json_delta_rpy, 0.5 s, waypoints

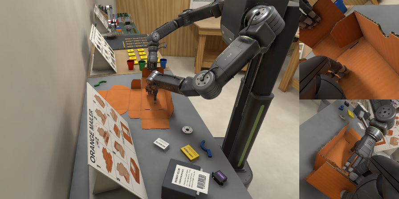R 475 -162 906, 0 -2 -100, 4 100 -2, 2, tips 13 35 102, 18 49 104, 4 50 104, -10 51 102, -23 52 92. L 482 10 814, 1 -1 -100, -13 99 -1, 81, tips 13 10 103, 18 -89 104, 3 -92 105, -11 -90 102, -24 -88 86. Base. Camera 496 975 1463, 1 -82 -57, -100 -1 -1

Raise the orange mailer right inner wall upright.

{"right": {"position": {"x": 2.4, "y": -13.0, "z": 37.2}, "rotation": {"roll": 0.0, "pitch": 0.1, "yaw": 0.0}, "grip": 0.28, "thumb": {"thumb_x": -0.1, "thumb_y": -13.3, "thumb_z": 1.5}, "index": {"index_x": 0.7, "index_y": 8.0, "index_z": 1.0}, "middle": {"middle_x": 0.0, "middle_y": 7.3, "middle_z": 1.0}, "ring": {"ring_x": 0.0, "ring_y": 7.7, "ring_z": 0.0}, "little": {"little_x": 0.0, "little_y": 8.8, "little_z": 0.0}}, "left": {"position": {"x": 0.1, "y": 1.7, "z": 9.5}, "rotation": {"roll": 2.8, "pitch": 1.0, "yaw": 0.1}, "thumb": {"thumb_x": 0.7, "thumb_y": 0.2, "thumb_z": -0.3}, "index": {"index_x": 0.0, "index_y": 0.2, "index_z": 0.1}, "middle": {"middle_x": -1.1, "middle_y": 5.4, "middle_z": 2.4}, "ring": {"ring_x": 0.0, "ring_y": -0.2, "ring_z": -0.1}}}
